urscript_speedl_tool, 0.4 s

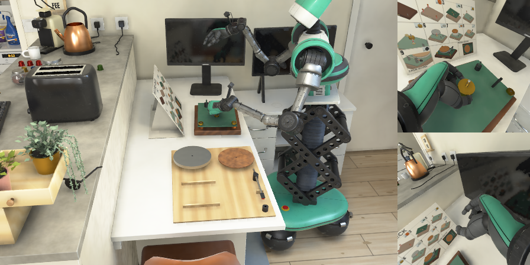R 37 653 2191, -68 64 -36, -47 -1 88, 20, tips 14 23 124, 15 71 126, 7 44 74, -10 40 66, -22 39 59. L 87 936 1911, 21 66 72, 96 0 -28, 27, tips 14 -18 124, 14 -74 125, 6 -45 63, -10 -42 56, -22 -42 51. Base. Camera 1034, -1 49 87, 100 2 0

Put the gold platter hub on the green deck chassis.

speedl(in_tool([0.000, 0.000, 0.000, 0.00, 0.00, 0.00]), a=5) # right
rq_move(202) # right
set_thumb([0.000, 0.000, 0.000]) # right
set_index([0.000, 0.000, 0.000]) # right
set_middle([0.000, 0.000, 0.000]) # right
set_ring([0.000, 0.000, 0.000]) # right
set_little([0.000, 0.000, 0.000]) # right
speedl(in_tool([-0.023, -0.013, 0.008, 0.00, 0.00, 0.00]), a=5) # left
rq_move(224) # left
set_thumb([0.000, 0.000, 0.000]) # left
set_index([0.000, 0.000, 0.000]) # left
set_middle([0.000, 0.000, 0.000]) # left
set_ring([0.000, 0.000, 0.000]) # left
set_little([0.000, 0.000, 0.000]) # left
set_base([0.000, 0.000, 0.000])
